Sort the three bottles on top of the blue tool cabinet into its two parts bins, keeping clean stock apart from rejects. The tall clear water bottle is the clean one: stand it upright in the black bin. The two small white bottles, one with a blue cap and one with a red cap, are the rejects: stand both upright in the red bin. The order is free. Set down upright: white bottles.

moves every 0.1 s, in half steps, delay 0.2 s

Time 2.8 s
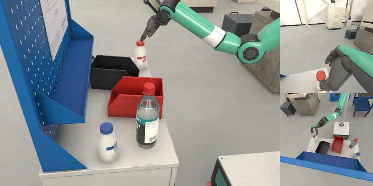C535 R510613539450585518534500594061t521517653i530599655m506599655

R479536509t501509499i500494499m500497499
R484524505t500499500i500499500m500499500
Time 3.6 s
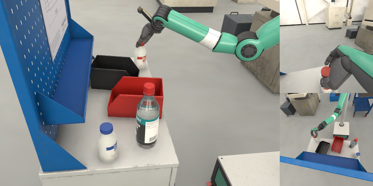C535 R505622541450585518534500594051t522523653i530594654m506594654

Rt500504500i500496500m500496500
Ri500496500m500496500
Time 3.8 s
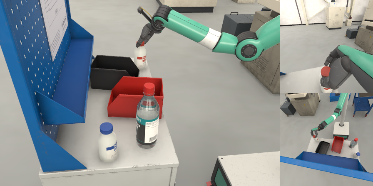C535 R505622541450585518534500594045t522526653i530590654m506591654

Rt500503500i500496500m500496500
Rt500498500i500496500m500496500
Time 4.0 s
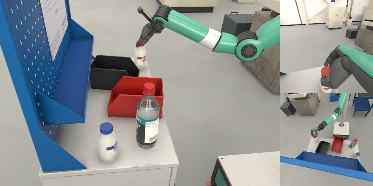C535 R505622541450585518534500594041t522527653i530588654m506588654

Ri500501500m500496500
Rm500496500
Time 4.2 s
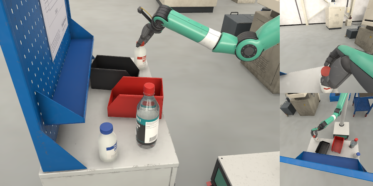C535 R505622541450585518534500594038t522528653i530586654m506586654

Rt500504500i500498500m500499500
Rt501513498i500491499m500497499
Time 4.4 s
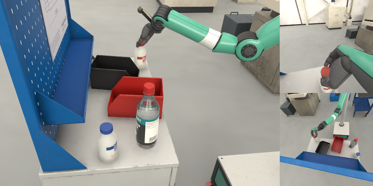C535 R505622541450585518534500594039t522526653i530586654m506584654

Rt501515497i500491498
Ri500491498m500495498
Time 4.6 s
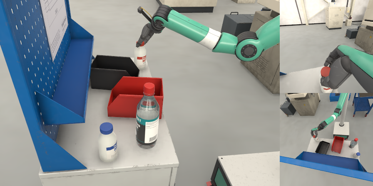C535 R505622541450585518534500594036t522528653i530585655m506584655

Rt501515497i500490498m500494498
hold
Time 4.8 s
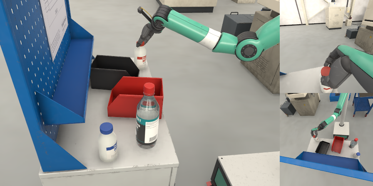C535 R505622541450585518534500594035t522529653i530585654m506584654

hold
hold
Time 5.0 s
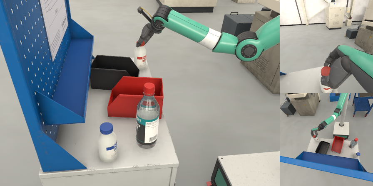C535 R505622541450585518534500594035t522529653i530584655m506584654

R500482500
R502462496
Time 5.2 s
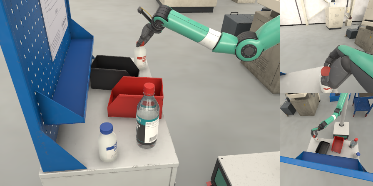C535 R505622541450585518534500594035t522529653i530584655m506583654

R511444481500498500500t501517496i499490497
R521436465500494500500t501519496i499488497m500494498
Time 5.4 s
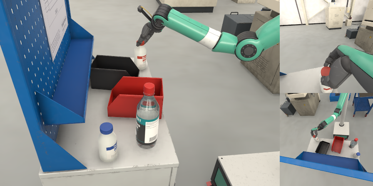C535 R505620541450585518534500594035t522529653i530584655m506583654

R529434446500490500500t502522495i500487496m500493497
R534438433500490500500t502523494i500486496
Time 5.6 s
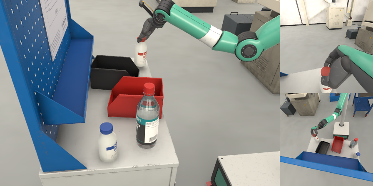C535 R506613538450585517533500595035t521529653i530584654m506583654

R532444421500488500500
R526448416499486498500
